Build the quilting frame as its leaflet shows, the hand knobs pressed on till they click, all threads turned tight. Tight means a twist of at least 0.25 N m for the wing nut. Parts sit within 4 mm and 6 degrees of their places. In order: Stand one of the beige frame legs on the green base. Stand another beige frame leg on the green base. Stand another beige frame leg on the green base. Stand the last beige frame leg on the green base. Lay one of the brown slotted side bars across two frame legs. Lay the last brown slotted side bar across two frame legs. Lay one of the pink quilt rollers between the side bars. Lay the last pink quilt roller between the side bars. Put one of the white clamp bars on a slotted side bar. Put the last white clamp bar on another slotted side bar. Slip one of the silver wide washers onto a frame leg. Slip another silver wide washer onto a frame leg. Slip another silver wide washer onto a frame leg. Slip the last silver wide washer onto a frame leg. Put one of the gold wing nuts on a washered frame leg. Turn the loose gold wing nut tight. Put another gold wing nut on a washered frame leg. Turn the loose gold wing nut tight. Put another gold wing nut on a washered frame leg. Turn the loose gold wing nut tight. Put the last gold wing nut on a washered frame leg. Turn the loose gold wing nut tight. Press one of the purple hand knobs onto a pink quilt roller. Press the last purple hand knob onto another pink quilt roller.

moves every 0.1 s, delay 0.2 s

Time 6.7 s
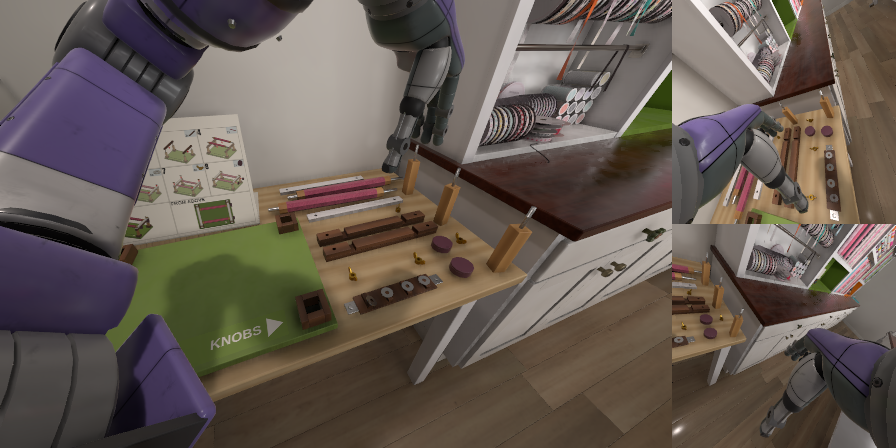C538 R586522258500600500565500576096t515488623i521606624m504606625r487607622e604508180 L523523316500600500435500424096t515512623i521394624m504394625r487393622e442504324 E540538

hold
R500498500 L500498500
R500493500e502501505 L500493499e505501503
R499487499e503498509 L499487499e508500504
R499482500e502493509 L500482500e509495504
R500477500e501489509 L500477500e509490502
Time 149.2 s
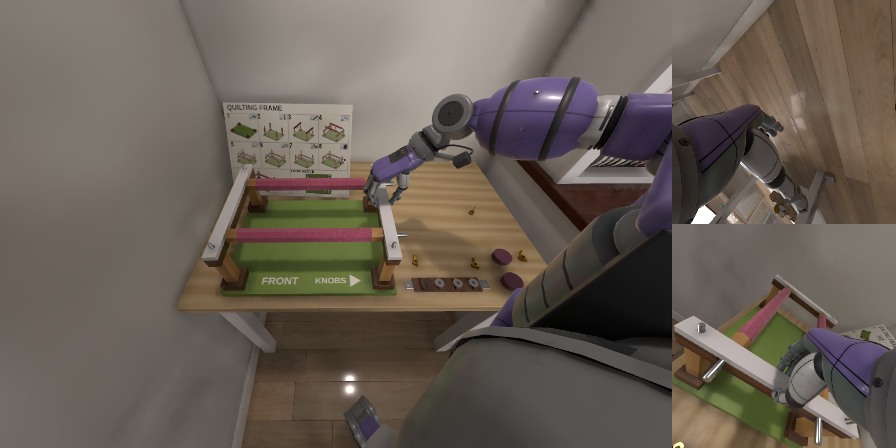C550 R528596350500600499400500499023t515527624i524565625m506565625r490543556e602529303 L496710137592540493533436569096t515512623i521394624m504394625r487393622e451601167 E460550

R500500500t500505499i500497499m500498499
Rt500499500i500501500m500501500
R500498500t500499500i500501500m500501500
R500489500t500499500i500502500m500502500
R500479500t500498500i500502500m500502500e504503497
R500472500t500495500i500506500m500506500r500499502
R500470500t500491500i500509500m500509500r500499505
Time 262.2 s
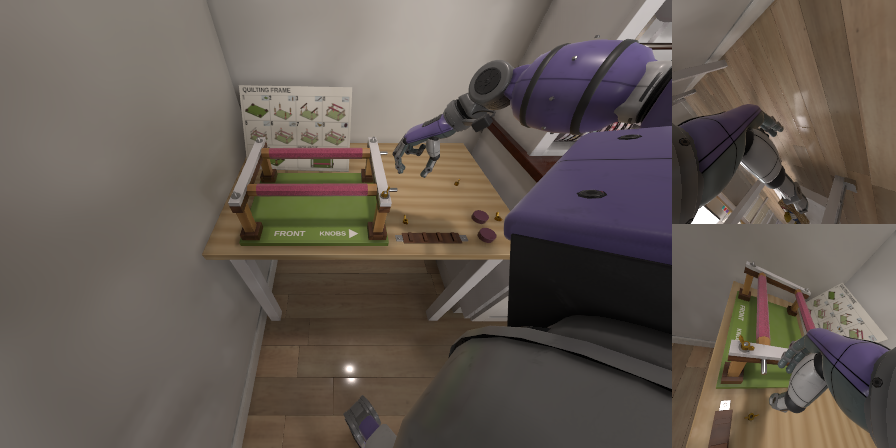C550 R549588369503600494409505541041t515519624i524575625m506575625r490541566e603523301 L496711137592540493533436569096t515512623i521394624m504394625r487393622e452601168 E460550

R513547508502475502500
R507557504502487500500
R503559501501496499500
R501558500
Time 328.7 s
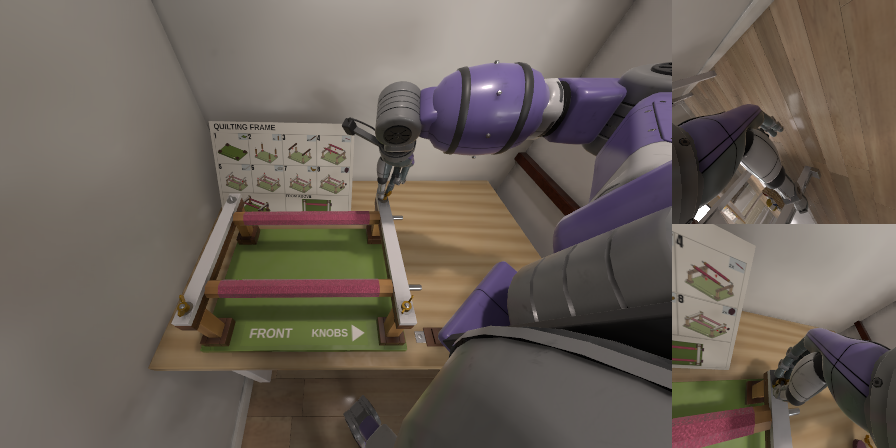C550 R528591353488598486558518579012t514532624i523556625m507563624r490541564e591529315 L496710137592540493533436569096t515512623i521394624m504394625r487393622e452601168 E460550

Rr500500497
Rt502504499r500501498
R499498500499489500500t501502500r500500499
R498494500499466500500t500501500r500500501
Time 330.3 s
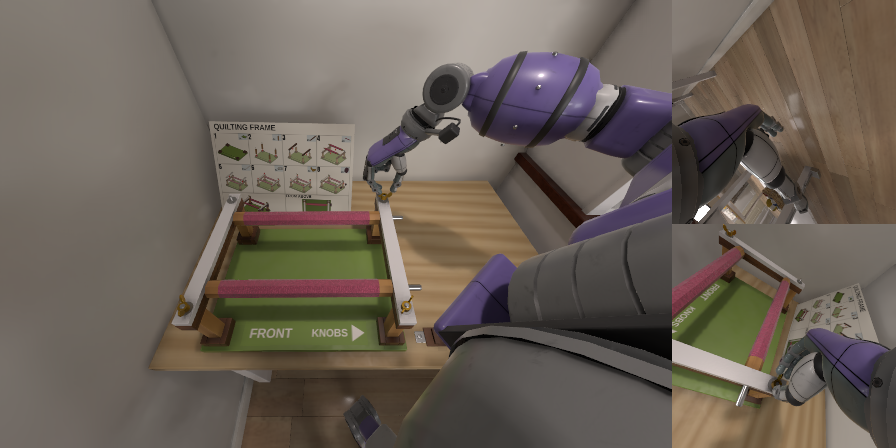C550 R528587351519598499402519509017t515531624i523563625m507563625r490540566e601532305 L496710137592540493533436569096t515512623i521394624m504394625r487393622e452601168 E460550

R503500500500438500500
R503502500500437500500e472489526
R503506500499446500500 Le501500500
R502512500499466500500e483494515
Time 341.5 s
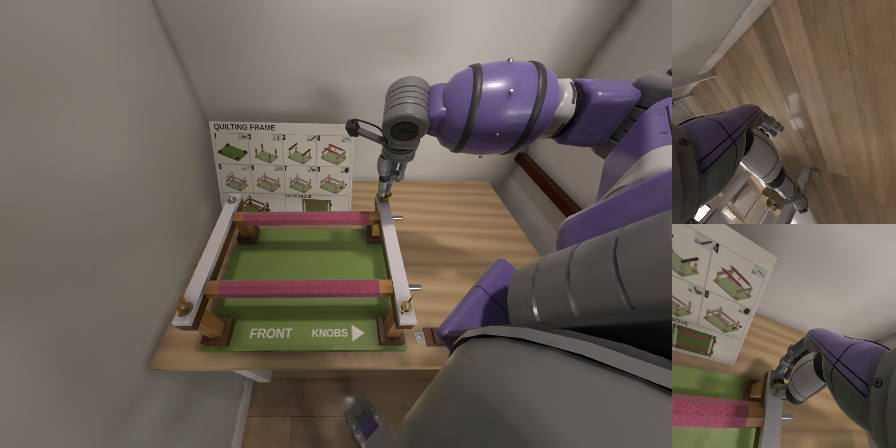C550 R527589352496598482523519596015t516532624i523563625m506562625r490540566e593529313 L496710137592540493533436569096t515512623i521394624m504394625r487393622e452601168 E460550

R499499497500438501500e514511481
R500500498500439501500t499499500
R501500498500441501500
R501500497499441501500
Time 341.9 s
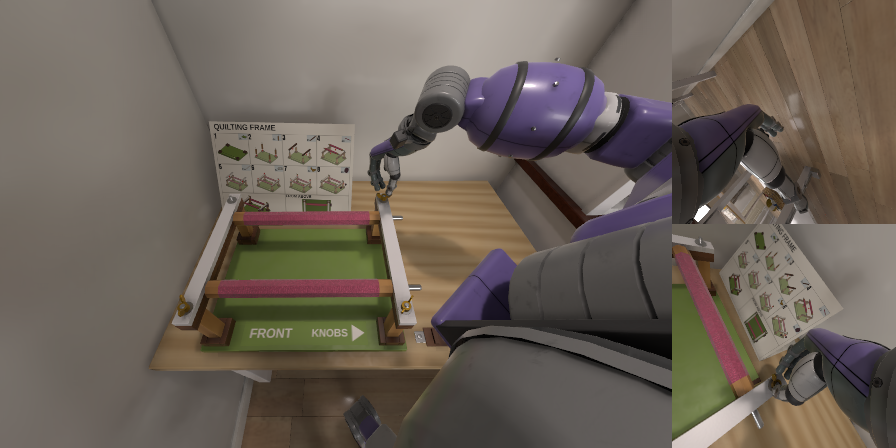C550 R528587351514598487433519571017t516531624i523563625m506563625r490540566e602534303 L496710137592540493533436569096t515512623i521394624m504394625r487393622e452601168 E460550

R501500497499441501500
R501500498499439501500
R502500499500437501500
R502500499500438500500
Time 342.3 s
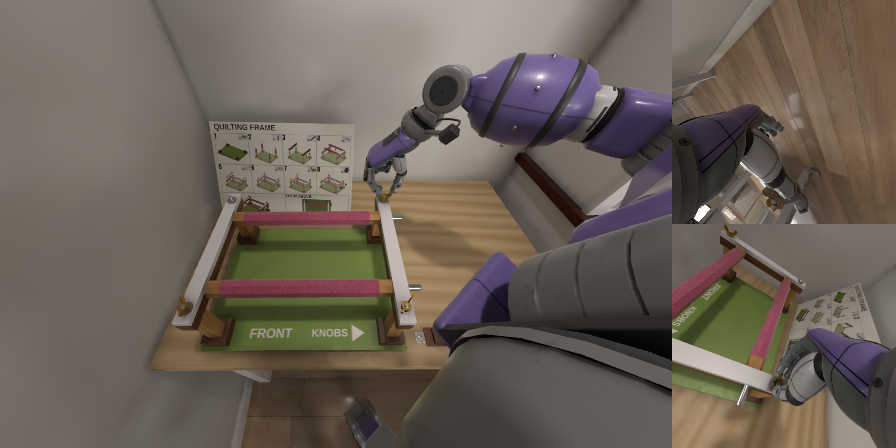C550 R528587351519598499402519507017t515531624i523563625m506563625r490540566e601533305 L496710137592540493533436569096t515512623i521394624m504394625r487393622e452601168 E460550

R503501500500438500500
R503502500500438499500e472488526
R502505500500447499500 Le500500500
R501512501500469499500
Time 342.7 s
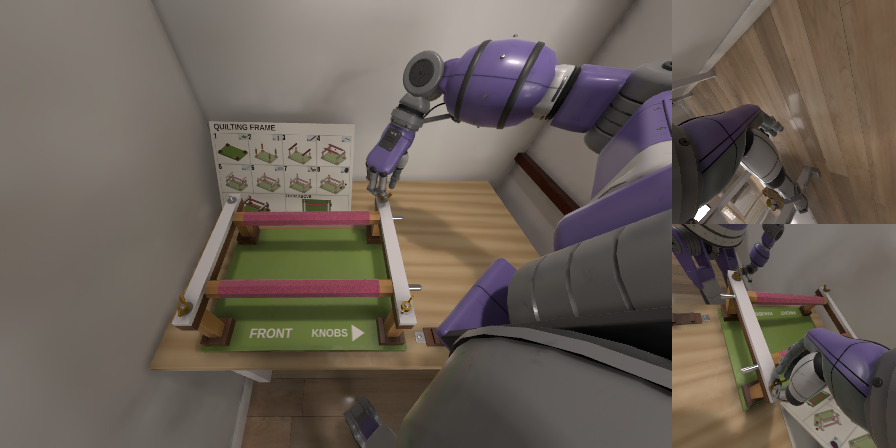C550 R529587351512598513432518429017t515531624i523563625m506563625r490540566e592529315 L496710137592540493533436569096t515512623i521394624m504394625r487393622e452601168 E460550

R501516500499499499500
R499509500500531500500
R498503499500552500500
R498500499500562500500
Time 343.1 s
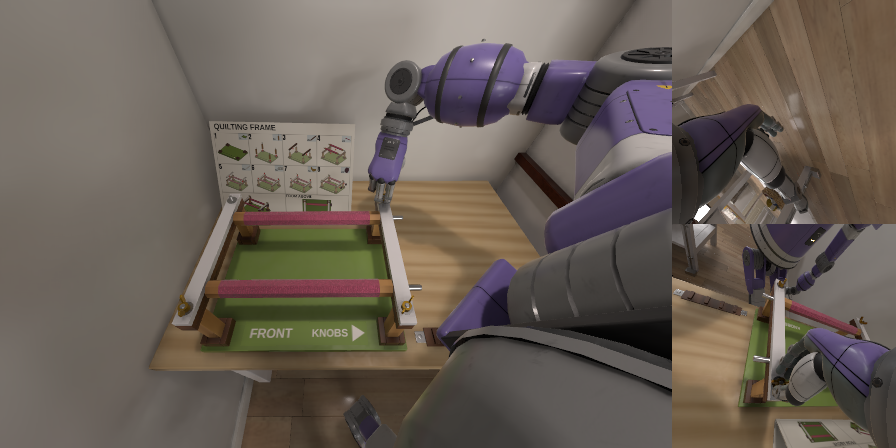C550 R529592351510598515448518417017t515531624i523563625m506563625r490540566e587528319 L496710137592540492533436569096t515512623i521394624m504394625r487393622e452601168 E460550

R498500501500562500500
R497500502501562500500e524510473
R497500502501562500500 Le500500500
R498500502501559501500t501501500e515511478
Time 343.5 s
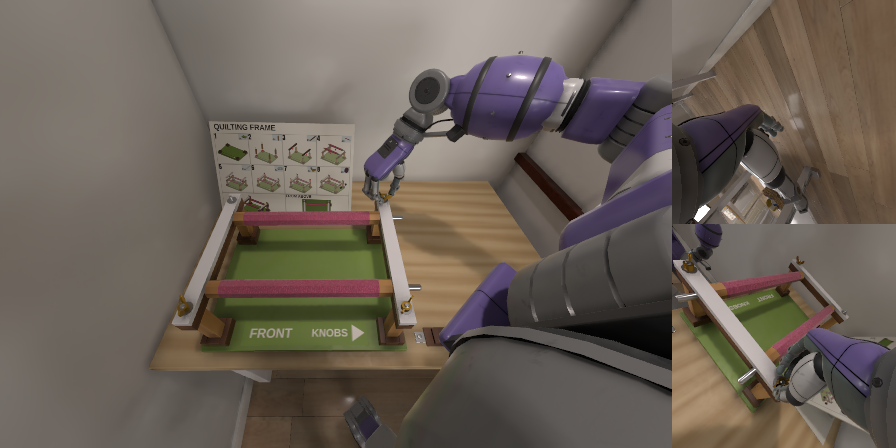C550 R529592351519598502403519487018t514530625i523563625m506564625r490540566e598531309 L496710137592540493533436569096t515512623i521394624m504394625r487393622e451601168 E460550

R499500503500558501500
R499500503500557501500t502501500m500498500
R499500503500558500500
R500500503501558500500
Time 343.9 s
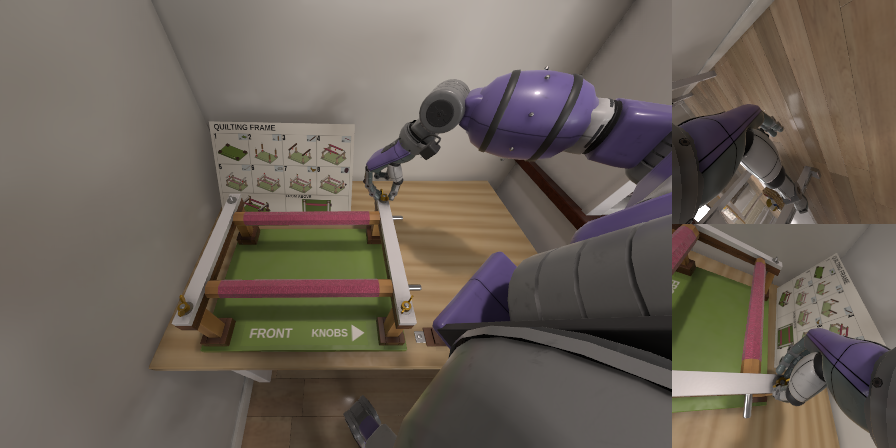C550 R528592351515598488425519563018t515530625i523563625m507564625r490540566e602534303 L496710137592540493533436569096t515512623i521394624m504394625r487393622e452601168 E460550

R501500503501559500500
R501500503500561500500t501502499m499498499
R501500503500561500500
R502500502500562500500
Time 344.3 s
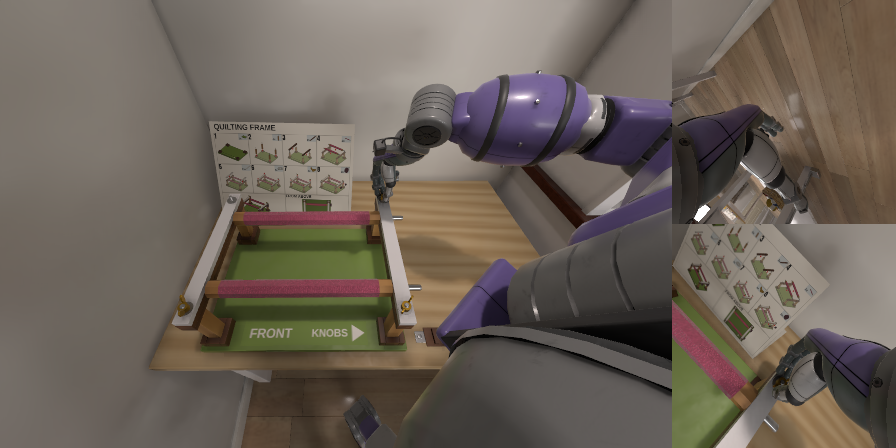C550 R528592352501598481496519598018t515530625i523563625m507564626r490540566e598531308 L496710137592540493533436569096t515512623i521394624m504394625r487393622e452601168 E460550

R503499501500561499500e470489529
R502499501500542499500 Le500500500
R501499501500519499500m500498500
Rt502502500
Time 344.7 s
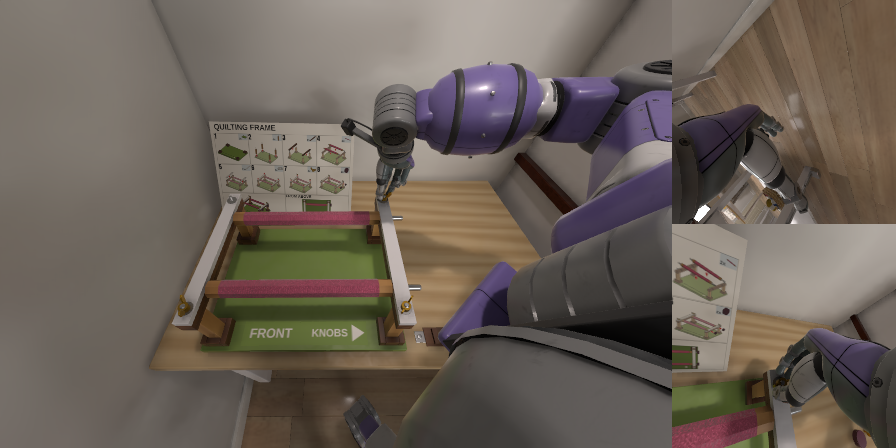C550 R528592353488598486563518575018t515530624i523563625m506563625r490540566e590529316 L496711138592540493533436569096t515512623i521394624m504394625r487393622e452601168 E460550

R500500500
Rt502503500
hold
hold
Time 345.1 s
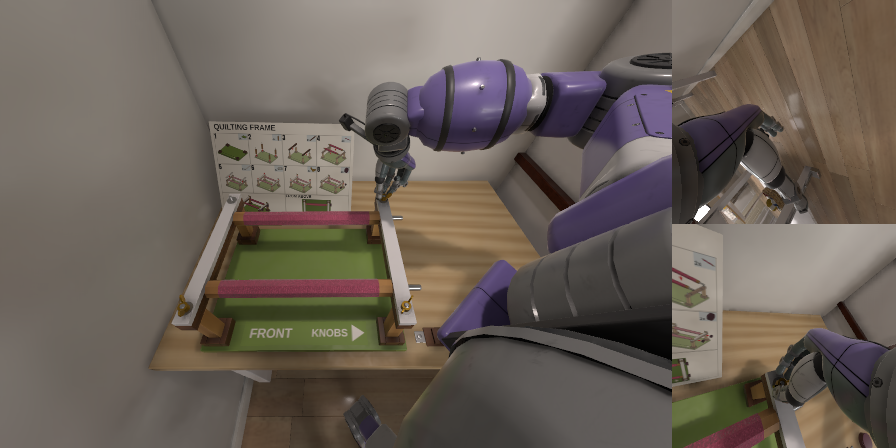C550 R528592353487598487569518570018t515530624i523563625m506562626r490540566e587528318 L496710137592540493533436569096t515512623i521394624m504394625r487393622e452601168 E460550

R499501500500501500500
hold
Rm501500499
hold
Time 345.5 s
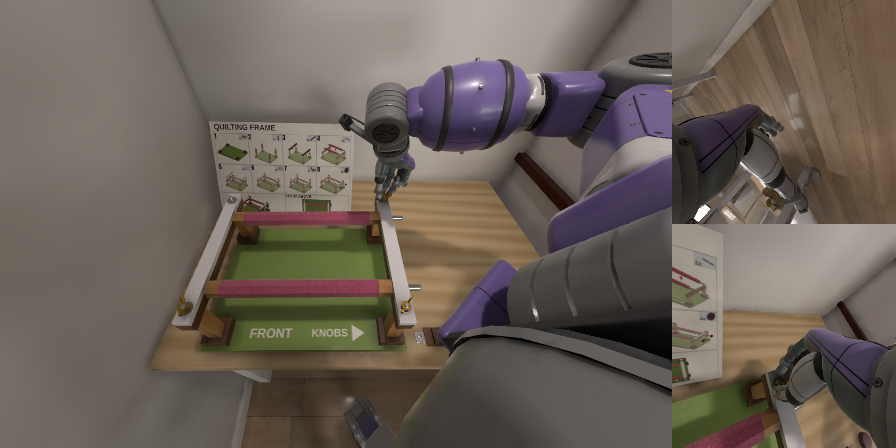C550 R528592353487598487569518570017t515531625i523563625m506562626r490540566e587528319 L496710137592540493533436569096t515512623i521394624m504394625r487393622e452601168 E460550

hold
R499496500500475500500
R498491499500451500500t501502499m499500500
R498488498500439500500
R498488498500438500500t499499500e528511469
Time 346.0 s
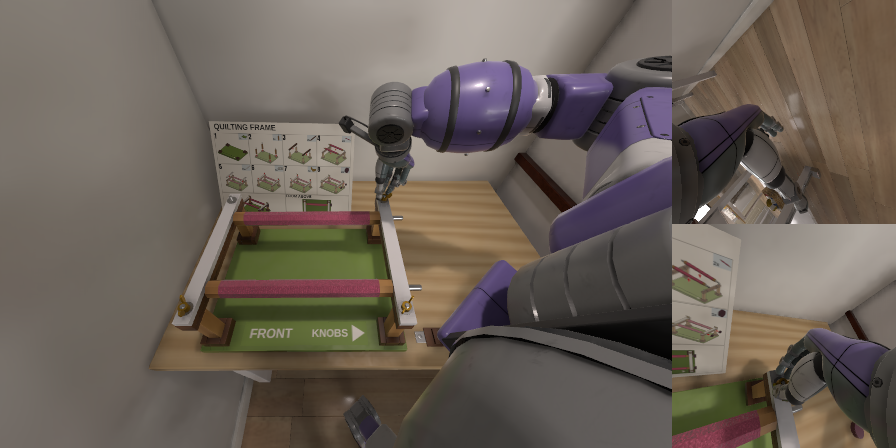C550 R528591352492598483543518588015t516532624i523563625m507563625r490540566e592529314 L496710137592540493533436569096t515512623i521394624m504394625r487393622e452601168 E460550

R498493498500437501500e523514471
R498497497500438501500t499498501e517512478
R499499497500438501500
R500500497500440501500
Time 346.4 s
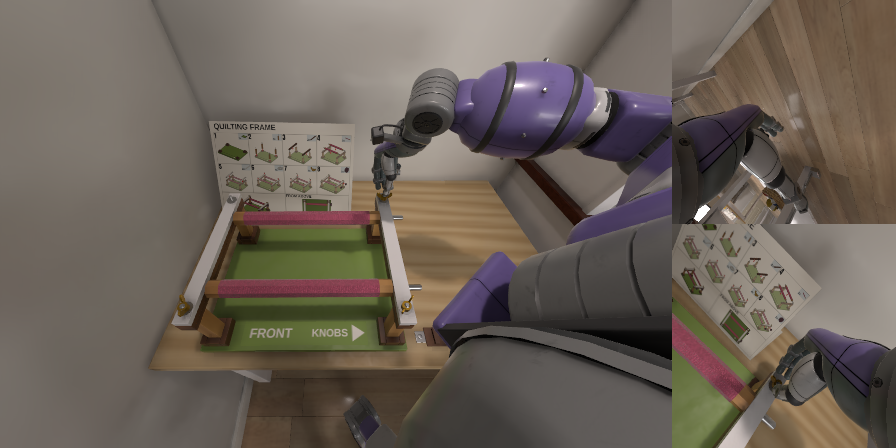C550 R527587352509598483459519589016t515531624i523563625m506563625r490540566e601534304 L496710138592540493533436569096t515512623i521394624m504394625r487393622e452601168 E460550

R501500498500441501500
R501500498500442501500
R502500498499440501500
R502500498499439500500
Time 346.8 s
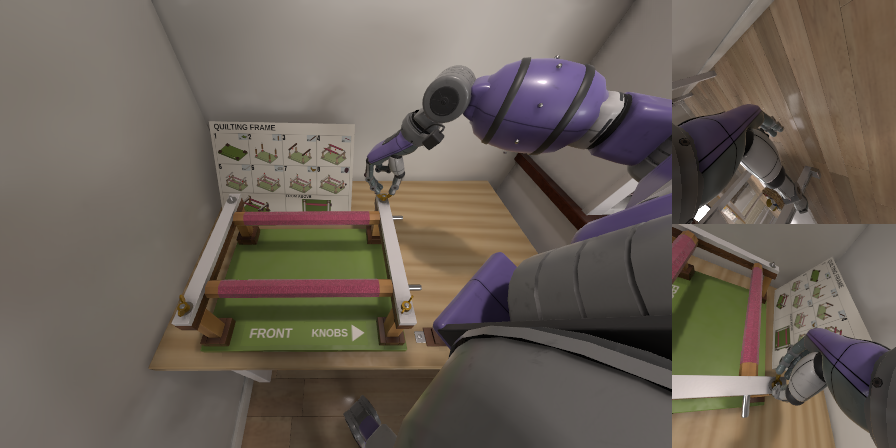C550 R528587351518598495406519528017t515531625i523563625m506563625r490540566e601533304 L496710137592540493533436569096t515512623i521394624m504394625r487393622e452601168 E460550

R502500499500439500500
R502500499500437500500
R503501500500438500500e473489526
R503503501500439500500 Le501500500
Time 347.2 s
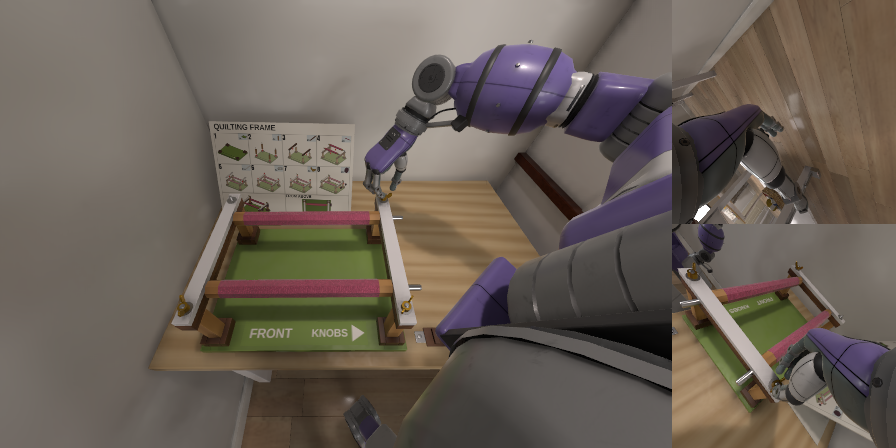C550 R529587351516598509413518455017t515531625i523563625m506563625r490540566e596530311 L496710137592539493533436569096t515512623i521394624m504394625r487393622e452601168 E460550

R502509501500458499500e480491517
R501516500
R500512500500516499500
R499507499500543500500
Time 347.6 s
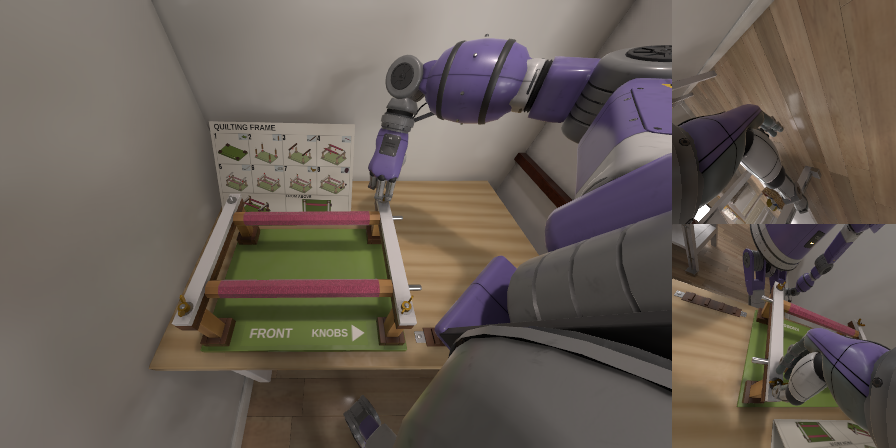C550 R529590351507598517462518409017t515531625i523563625m506563625r490540566e586527320 L496711138592540493533436569096t515512623i521394624m504394625r487393622e452601168 E460550

R498501499500558500500
R498500500500562500500
R497500501500563500500e526512473
R497500502501563500500
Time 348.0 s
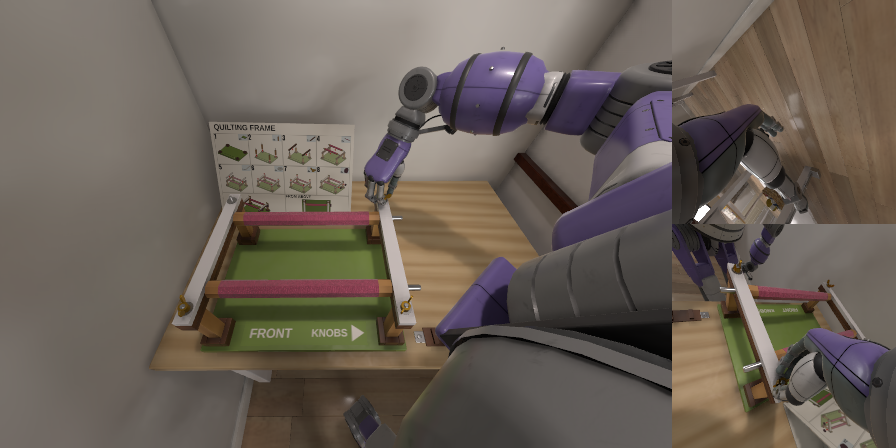C550 R529593351516598510418519446018t514530625i523563625m506563625r490540566e591529316 L496711138592540493533436569096t515512623i521394624m504394625r487393622e453601168 E460550

R498500502501561501500t501501499m500499500e518512476
R498499502501558501500
R498499503500557501500m500499500
R499500503500556500500
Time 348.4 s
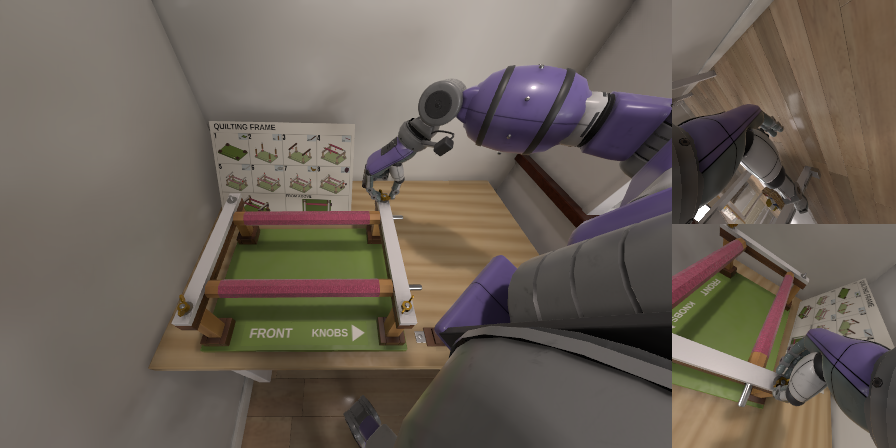C550 R528592351518598494406519529018t514530624i523563625m506564625r490540566e600533305 L496710137592540493533436569096t515512623i521394624m504394625r487393622e451601168 E460550

R500500503500556500500
R500500503501558500500t502502500
R501500503501560500500m500498500
R501500503500562500500
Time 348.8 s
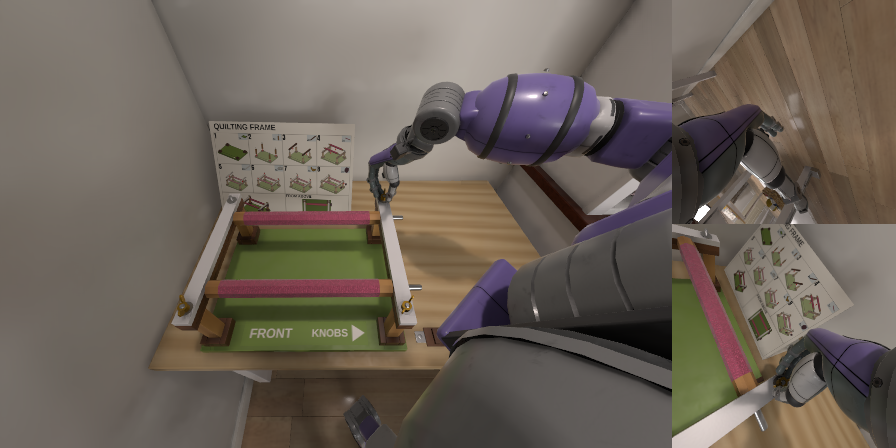C550 R527592352507598482464519591018t514530624i523563625m506564625r490540566e601532305 L496710137592540493533436569096t515512623i521394624m504394625r487393622e451601168 E460550

R502500502500563500500
R502500502500563499500e470489530
R502500501500555499500t502502500 Le502500501
R501500500500530499500e483493515
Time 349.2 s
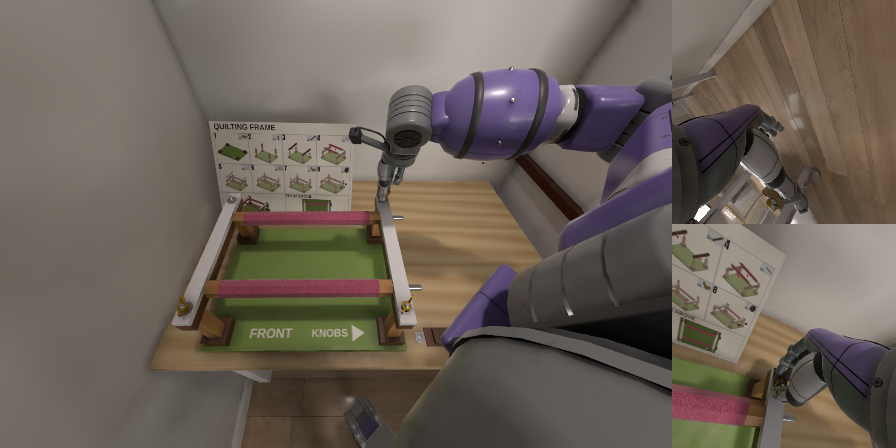C550 R528592352492598483538519591018t515530624i523563625m506564626r490540566e595530312 L496710137592540492533436569096t515512623i521394624m504394625r487393622e451601168 E460550

R501500500500510499500
hold
hold
R499496500499475500500t502503499m500499499
